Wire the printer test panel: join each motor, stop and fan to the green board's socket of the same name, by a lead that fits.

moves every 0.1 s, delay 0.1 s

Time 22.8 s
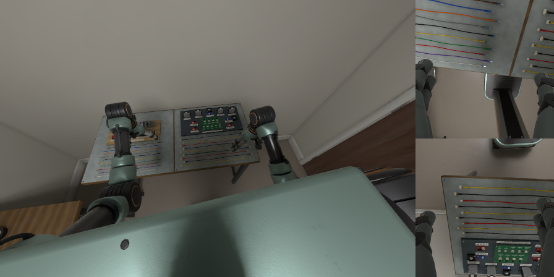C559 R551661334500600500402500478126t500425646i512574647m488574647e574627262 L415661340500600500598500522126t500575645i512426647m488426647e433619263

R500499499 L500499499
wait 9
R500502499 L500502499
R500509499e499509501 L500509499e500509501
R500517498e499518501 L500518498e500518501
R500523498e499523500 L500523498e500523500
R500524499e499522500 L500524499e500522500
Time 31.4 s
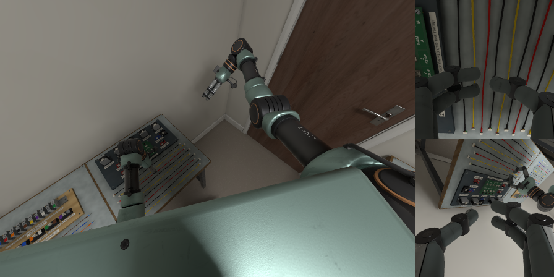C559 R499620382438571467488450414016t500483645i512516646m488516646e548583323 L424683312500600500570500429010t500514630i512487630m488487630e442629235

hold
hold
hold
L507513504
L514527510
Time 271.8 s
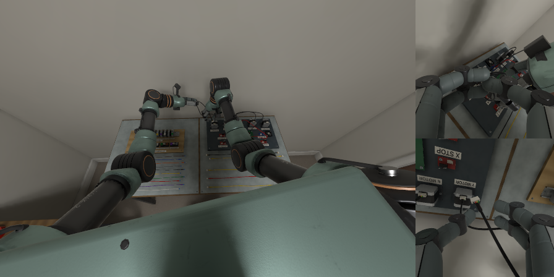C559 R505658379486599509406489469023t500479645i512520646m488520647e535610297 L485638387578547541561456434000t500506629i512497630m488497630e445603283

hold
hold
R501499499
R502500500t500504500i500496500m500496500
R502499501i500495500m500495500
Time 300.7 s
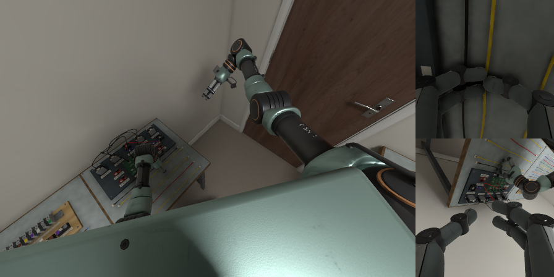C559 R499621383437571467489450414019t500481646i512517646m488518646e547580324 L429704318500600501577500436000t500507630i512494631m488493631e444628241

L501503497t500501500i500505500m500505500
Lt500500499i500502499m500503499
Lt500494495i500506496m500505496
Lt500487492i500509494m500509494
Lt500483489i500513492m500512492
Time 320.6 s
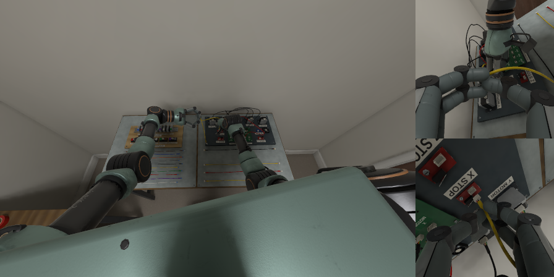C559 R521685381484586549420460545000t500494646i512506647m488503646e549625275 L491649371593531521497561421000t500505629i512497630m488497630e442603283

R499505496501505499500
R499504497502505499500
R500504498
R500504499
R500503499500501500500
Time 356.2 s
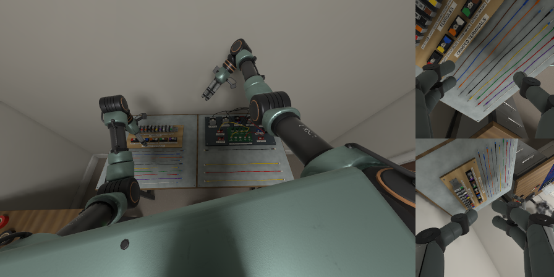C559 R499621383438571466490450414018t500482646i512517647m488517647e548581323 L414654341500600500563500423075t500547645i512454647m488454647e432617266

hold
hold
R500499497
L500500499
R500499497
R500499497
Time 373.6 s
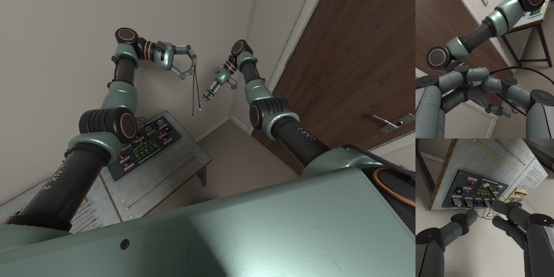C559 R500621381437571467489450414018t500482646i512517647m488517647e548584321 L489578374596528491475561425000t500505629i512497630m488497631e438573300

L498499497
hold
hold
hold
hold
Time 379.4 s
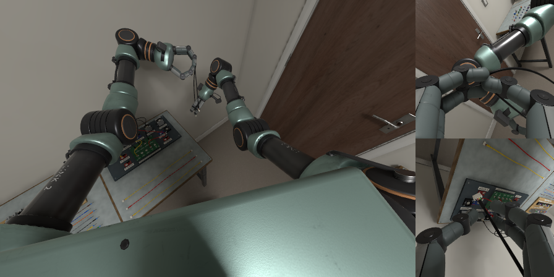C559 R484637374449583478474461412013t500485646i512514647m488515647e536598310 L490578374596527491475561425000t500505629i512497630m488497631e439574300

Rt500505500i500494500m500495500
Rt500505500i500494500m500495500
R500499499t500505500i500494500m500495500
Rt500505500m500495500
Rt500505500i500494500m500495500
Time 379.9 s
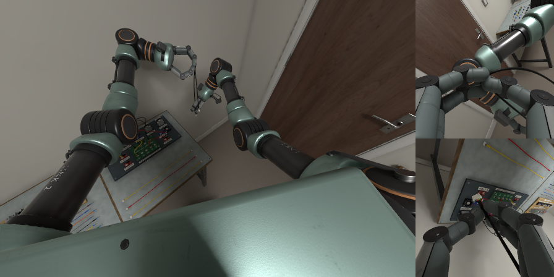C559 R484637374449583478474460412000t500491646i512507647m488508647e536598310 L490578374596527491475561425000t500505629i512497630m488497631e439574300

Rt500506500i500493499m500494500
Rt500501500i500497499m500494500
Rt500504498i500494497m500498499
Rt500508496i500491496m500496498
Rt500509496i500490496m500496497
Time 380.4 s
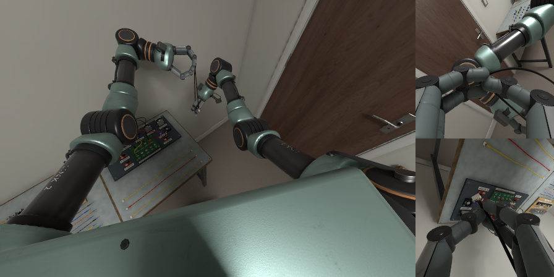C559 R484637374449583478474461412000t500493647i512506648m488503647e536598310 L490578374596527491475561425000t500505629i512497630m488497631e439574300

hold
hold
hold
B500500502
B501500503
B502500505
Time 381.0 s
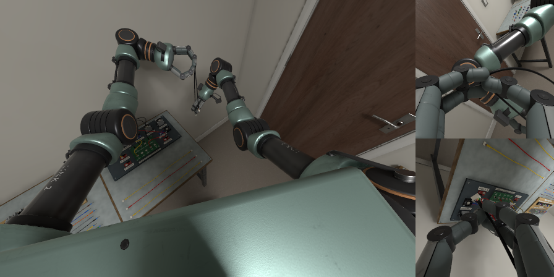C559 R484637374449583478474461412000t500494646i512505648m488502646e536598310 L489578374596527491475561425000t500505629i512497630m488497631e439574300

B502501505
B502501507
B502501508
B502501509
B503501510
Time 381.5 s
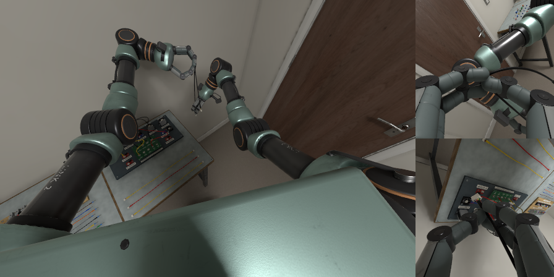C559 R484637374449583478474461412000t500494646i512505648m488502646e537598310 L490578374596527491475561425000t500505629i512497630m488497631e439574300

B503501511
B504501512
B504501513
B504501514
B504501515
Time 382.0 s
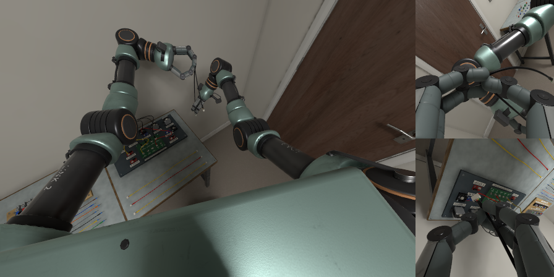C559 R484637374449583478474461412000t500494646i512505648m488502646e536598310 L489578374596527491475561425000t500505629i512497630m488497631e439574300

B504501515
B504501516
B505502517
B505502518
B505502518
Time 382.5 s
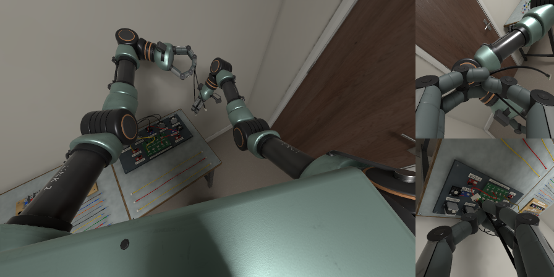C559 R484637374449583478474461412000t500494646i512505648m488502646e536598310 L489578374596528491475561425000t500505629i512497630m488497631e439574300

B505501518
B505501518
B505501519
B505502519
B506502519
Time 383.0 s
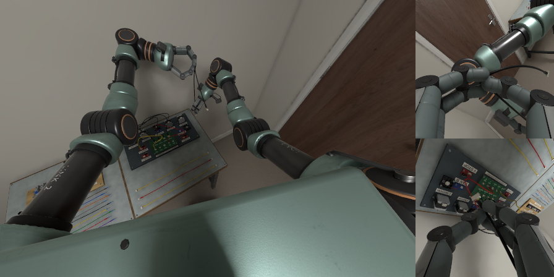C559 R484637374449583478474461412000t500494646i512505648m488502646e536598310 L489578374596527491475561425000t500505629i512497630m488497631e439574300

B506502519
B505502519
B505502518
B505501518
B505501518
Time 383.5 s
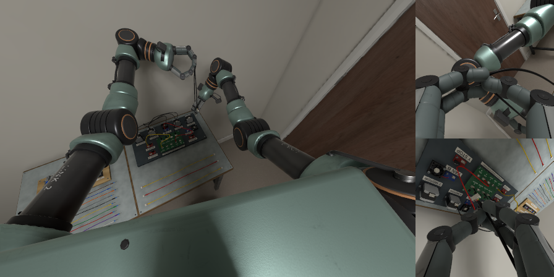C559 R484637374449583478474460412000t500494646i512505648m488502646e537598310 L490578374596527491475561425000t500505629i512497630m488497631e439574299

B505501517
B505502516
B504501516
B504501515
B504501514
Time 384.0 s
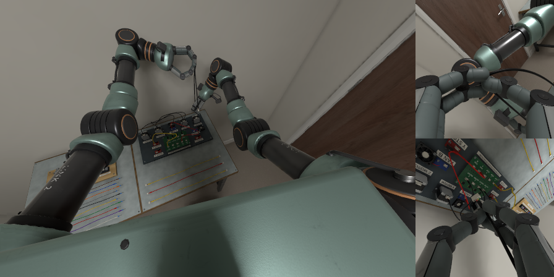C559 R484637374449583478474460412000t500494646i512505648m488502646e536598310 L489578374596527491475561425000t500505629i512497630m488497631e439574300

B504502513
B503501513
B503501512
B503501511
B503501510
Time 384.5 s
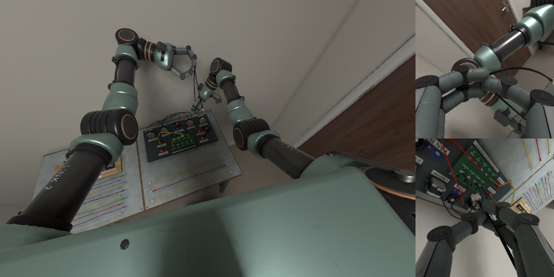C559 R484637374449583478474461412000t500494646i512505648m488502646e537598310 L490578374596527491475561425000t500505629i512497630m488497631e439574300

B503501508
B502500507
B502500506
B501500505
B501501503
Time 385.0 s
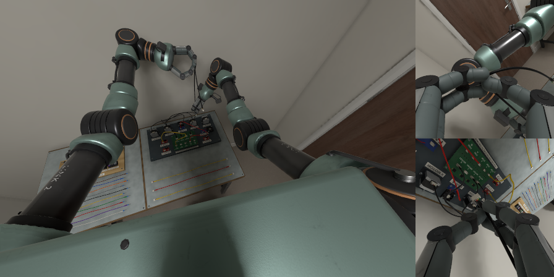C559 R484637374449583478474461412000t500494646i512505648m488502646e537598310 L490578374596527491475561425000t500505629i512497630m488497631e439574300

B501501502
B501500502
B502500510
B506502524
B510503534
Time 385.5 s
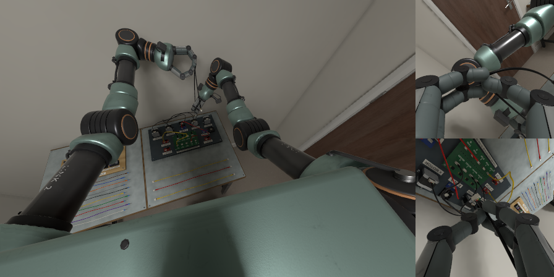C559 R484637374449583478474461412000t500494646i512505648m488502646e536598310 L490578374596527491475561425000t500505629i512497630m488497631e439574300

B510503533
B505502518
hold
hold
hold
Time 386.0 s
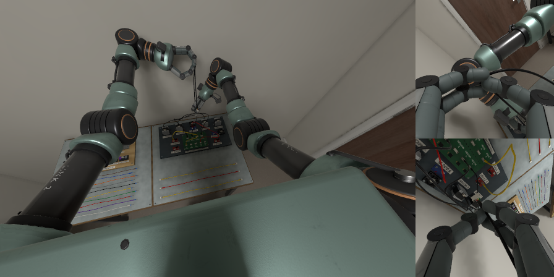C560 R485638373449583478474460412000t500494646i512505648m488502646e539598309 L490579373596527491476561425000t500505629i512497630m488497631e441574298

hold
hold
hold
hold
hold
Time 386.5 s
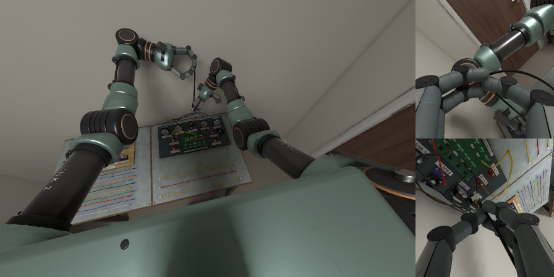C559 R484637374449583478474460412000t500494646i512505648m488502646e536598310 L489578374596528491475561425000t500505629i512497630m488497631e439574300

hold
hold
hold
hold
hold
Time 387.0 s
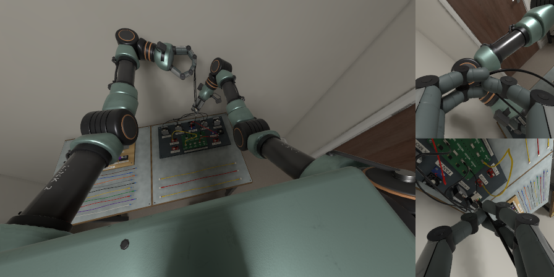C559 R484637374449583478474461412000t500494646i512505648m488502646e536598310 L489578374596528491475561425000t500505629i512497630m488497631e439574300

L499499498
hold
hold
hold
hold
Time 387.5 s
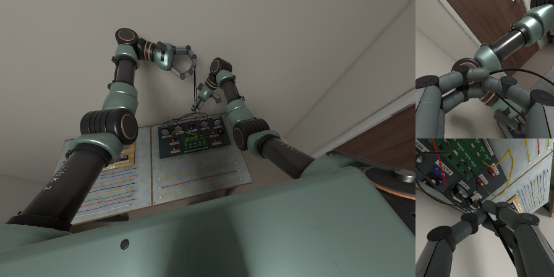C559 R484637374449583478474461412000t500494646i512505648m488502646e537598310 L489578374596527491475561425000t500505629i512497630m488497631e439574300

hold
R508503504500507499500 L500505499500498500500
R517506510500514499500 L499511500500497500500
R522508512499518499500 L499514500500496500500
R522507512500519499500 L500514500500496501500
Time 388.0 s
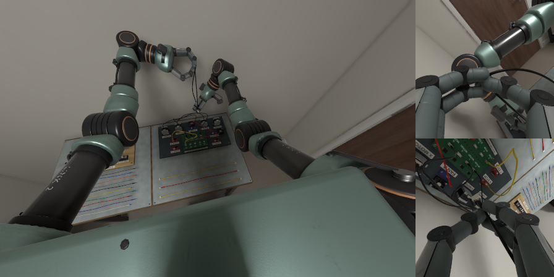C559 R488639376448583483466461415000t500494646i512505648m488502646e539600309 L489581374596527493477561424000t500505629i512497630m488497631e439576299

R522507511500519499500 L500515500500496501500
R522506510500518499500 L499514501500496500500
R523505511499518499500 L498514501500496500500
R523505510499518500500 L498514500500496501500
R524504509500518500500 L498515500500496501500
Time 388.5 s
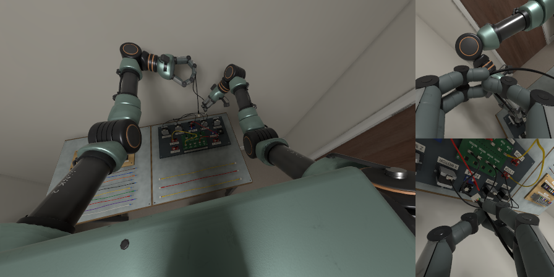C559 R499643383446584499439461431000t500494646i512505648m488502646e547606306 L489589376596528499482561423000t500505629i512497630m488497631e439582297

R524504508500518501500 L498516500500496500500
R523503508500518501500 L498516500500495500500
R523503508500518501500 L498518500500495501500
R520504507501518501500 L498519500500495501500
R520506507501518502500 L498521501500494500500
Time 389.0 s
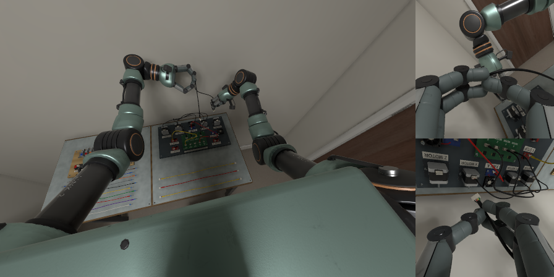C559 R511645389448584516421459454000t500494646i512505648m488502646e555611302 L488598377595529507487560421000t500505629i512497630m488497631e439588294

R518509506500518502500 L497526502500493500500
R516511507500519502500 L497528503500492501500
R511517507500519502500 L497535504500490501500
R506524507500518502500 L496541504500488501500
R499530505500517501500 L495546504500488501500
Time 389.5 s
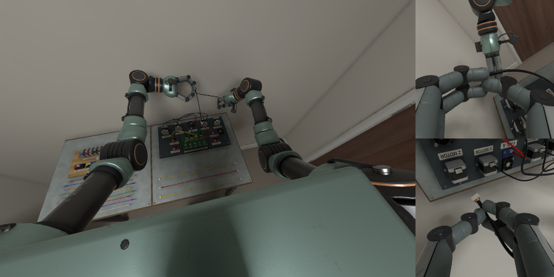C559 R520651394453582533412456483000t500494646i512505648m488502646e560615296 L486612380593530520497560420000t500505629i512497630m488497631e440596289

R495533504500515500500 L494548504500488502500
R494531502500512500500 L494544502500488502500
R495528500501509500500 L494540501500489503500
R497526499501506500500 L496534501500491502500
R498523499 L497528501500493502500
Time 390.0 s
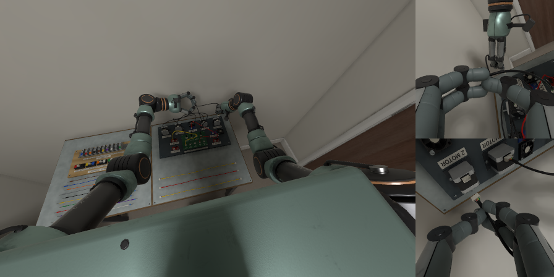C559 R519667397462581544411455504000t500494646i512505648m488502646e556618292 L484636383586533538512560421000t500505629i512497630m488497631e442605281

R499515499500501500500 L498518499500495501500
L499505499
hold
hold
hold
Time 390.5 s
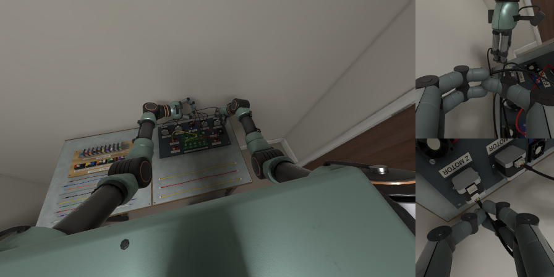C559 R518674397463581545411455507000t500494646i512505648m488502646e554618292 L483644384583534544517560422000t500505629i512497630m488497631e442607280

hold
L500499499
R499498499
L500498499
hold
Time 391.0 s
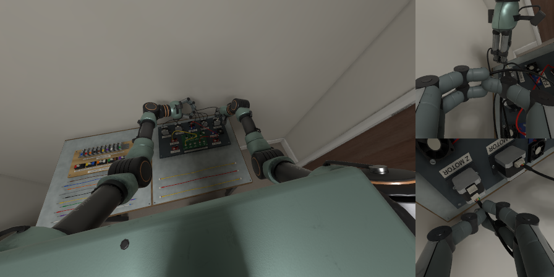C559 R518674397463581545411456507000t500494646i512505648m488502646e554618292 L483644384583534544517560422000t500505629i512497630m488497631e442606280

R500498499
hold
R500500499501502500500
R500502498501505500500
R499503497501507501500
R498503496502508501500
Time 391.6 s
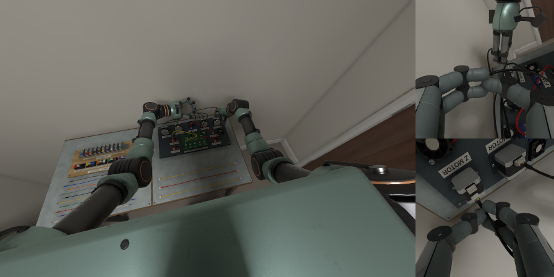C559 R518675397464581546411455509000t500494646i512505648m488502646e554618291 L483644384583534544517560422000t500505629i512497630m488497631e442606280

R498504496502507501500
R499504498
R501504499500501500500
R501503499
hold
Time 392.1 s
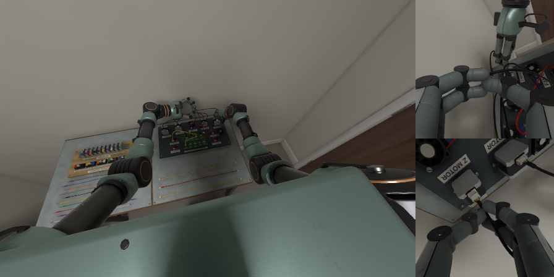C559 R518677396467580551413454516000t500494646i512505648m488502646e552620289 L483644384583534544517560422000t500505629i512497630m488497631e442606280

R500502498
hold
hold
hold
R501503498
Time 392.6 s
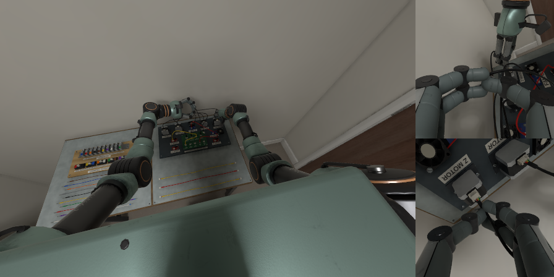C559 R518677396467580551413454516000t500494646i512505648m488502646e552620289 L483644384583534544517560422000t500505629i512497630m488497631e442606281

R501504498t500509496
R501505497i500490496m500495498
R501506497t500510496i500489496
R502507497
R502507497
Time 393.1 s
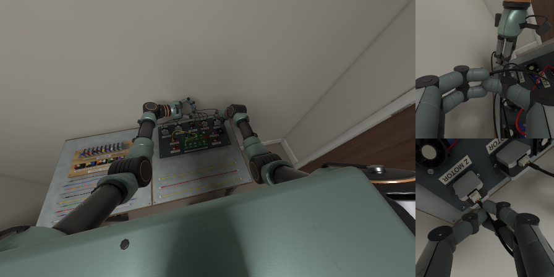C559 R518678397467579551413454516000t500495646i512506648m488502646e553620289 L483644384583534544517560422000t500505629i512497630m488497631e442606281

hold
hold
hold
R502507497t500510495m500494497
R502509497i500487494
R502510496
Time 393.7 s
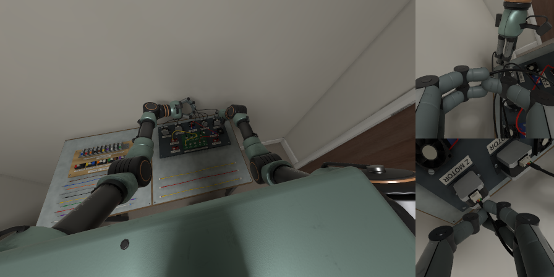C559 R518678397467579552413453516000t500496646i512506649m488503646e553620289 L483644384583534544517561422000t500505629i512497630m488497631e442606281

R502509497
hold
hold
R501503497
R500499498
R500497499t500508497i500488496m500495498
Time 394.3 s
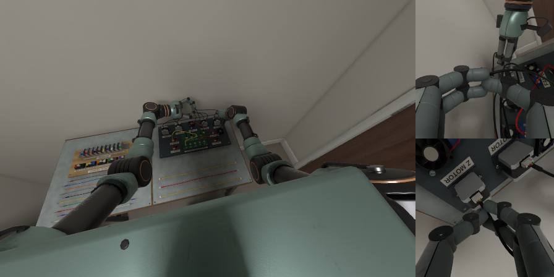C559 R518679396467579551413453516000t500496645i512506648m488503646e553620289 L483644384583534544517560422000t500505629i512497630m488497631e442606281

R499496499t500506498i500490497m500496499
hold
R500497498t500507496
Rt500507497
hold
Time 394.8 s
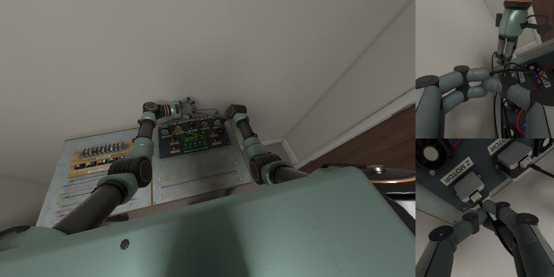C559 R518678396468580551413454516000t500495646i512505649m488503647e553620288 L483644384583534544517560422000t500505629i512497630m488497631e442606280

Rt500506498i500492497m500497499
Rt500501498i500497497m500502499
R500498499t500493499i500505498m500509500
Rt500488499i500511498m500514500
Rt500488500i500512499
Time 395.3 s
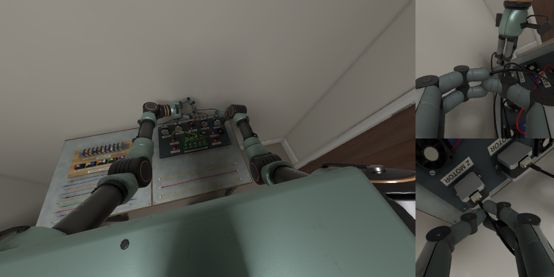C559 R518678396468580551413454516000t500492646i512507647m488506646e553620288 L483644384583534544517560422000t500505629i512497630m488497631e442606280

Ri500510499
Ri500505500m500504500
Rt500499500
hold
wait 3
R499498498500499500500
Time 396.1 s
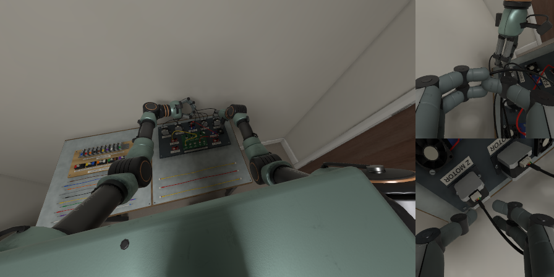C559 R518678396468580551413454516019t500482646i512518647m488517646e553620288 L483644384583534544517560422000t500505629i512497630m488497631e442606280

R497496493500495500500
R496494487500490499500
R495493483500488499500
R494492483500487500500
R494490485500487501500
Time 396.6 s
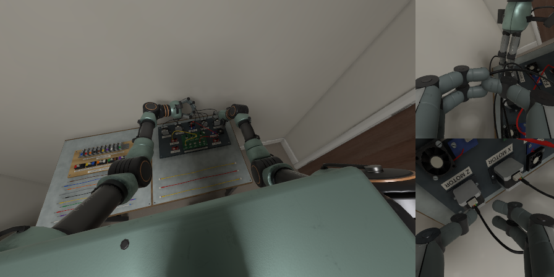C559 R516676391462580546411455504019t500482646i512518647m488517647e554621286 L483644384583534544517560422000t500505629i512497630m488497631e442606280

R494487488500487501500
R495484491500487500500
R497481493500488500500
R499479494500488500500 L500498499498499499500
R500481495500488500500 L500498499495498498500
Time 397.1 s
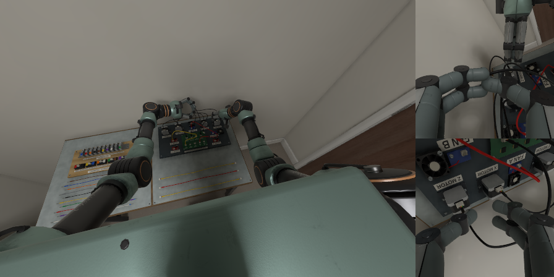C559 R514669386452580536412454484019t500482646i512518647m488517647e557621286 L483644384583534544517560422000t500505629i512497630m488497631e442606280

R501484497500488500500 L501497499491497497500
R503487498500488500500 L502497499487495495500
R504490498499489500500 L502497500485494494500
R504490499500489501500 L502498500484493494500
R505491500500490501500 L501497500484493494500
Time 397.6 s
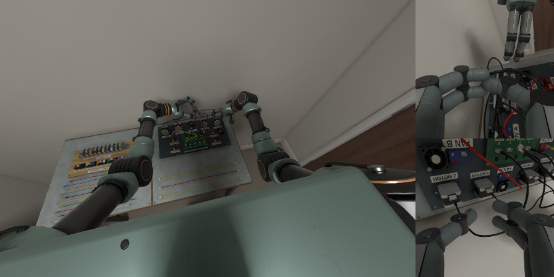C559 R515662384446580525418454467019t500482646i512518647m488517647e560619290 L483643385582537543527542413000t500505629i512497630m488497631e442606281

R505491500500490501500 L501497500484493494500
R505490499500491501500 L501497500484493494500
R505490499501491502500 L502497500484493494500
R505489499501490502500 L502497499484493494500
R505489499501490502500 L501497499485493494500
